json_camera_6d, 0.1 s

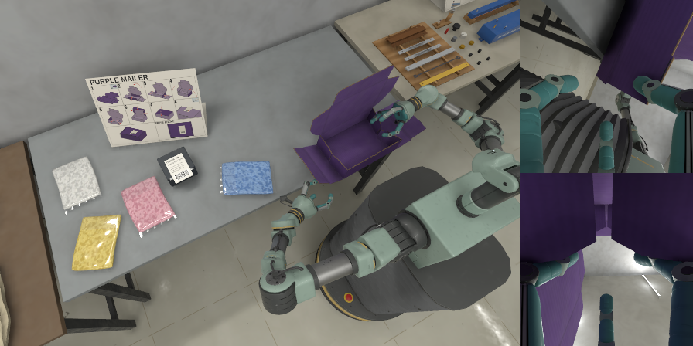R 497 -199 1279, -86 51 -5, 35 50 -80, 73, tips 0 -45 147, 38 22 147, -38 22 147. L 231 73 1202, 63 -50 60, -41 -86 -29, 72, tips 0 43 147, 39 -22 146, -39 -22 147. Base. Camera 1978, 0 -43 -90
{"right": {"position": [0.497, -0.199, 1.279], "rotation": [0.383, 0.699, 0.604, 0.349, 0.496, -0.795], "gripper": 0.073, "thumb": [0.000, -0.045, 0.147], "index": [0.038, 0.022, 0.147], "middle": [-0.038, 0.022, 0.147]}, "left": {"position": [0.231, 0.073, 1.202], "rotation": [-0.660, 0.060, 0.749, -0.410, -0.864, -0.292], "gripper": 0.072, "thumb": [0.000, 0.043, 0.147], "index": [0.039, -0.022, 0.146], "middle": [-0.039, -0.022, 0.147]}, "base": [0.000, 0.000, 0.000]}

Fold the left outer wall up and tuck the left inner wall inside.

{"right": {"position": [0.496, -0.193, 1.294], "rotation": [0.357, 0.708, 0.610, 0.366, 0.495, -0.788], "gripper": 0.086, "thumb": [0.000, -0.051, 0.147], "index": [0.057, 0.015, 0.145], "middle": [-0.039, 0.022, 0.147]}, "left": {"position": [0.230, 0.072, 1.203], "rotation": [-0.658, 0.062, 0.750, -0.413, -0.863, -0.291], "gripper": 0.073, "thumb": [0.000, 0.045, 0.147], "index": [0.039, -0.022, 0.147], "middle": [-0.038, -0.023, 0.147]}, "base": [0.000, 0.000, 0.000]}
